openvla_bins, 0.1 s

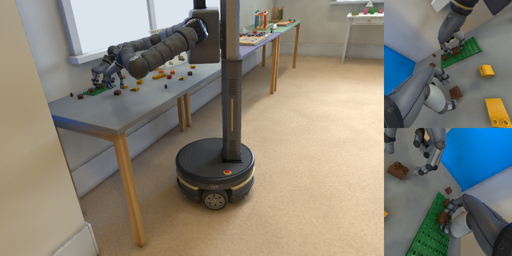R -562 -265 1684, -22 90 38, -47 24 -85, 25, tips 15 26 124, 23 67 125, 6 67 125, -10 42 56, -22 41 51. L -431 -236 1573, 6 89 44, 98 4 -20, 46, tips 15 -16 124, 23 -77 125, 6 -77 125, -10 -40 66, -21 -39 60. Base. Camera 1266, -6 -89 -44

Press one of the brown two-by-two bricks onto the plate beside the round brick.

127 129 127 128 128 127 29 128 128 128 128 128 128 128 128 128 128 128 128 128 128 128 128 128 128 128 128 128 122 128 128 128 128 128 128 128 128 128 128 128 128 128 128 128 128 128 128
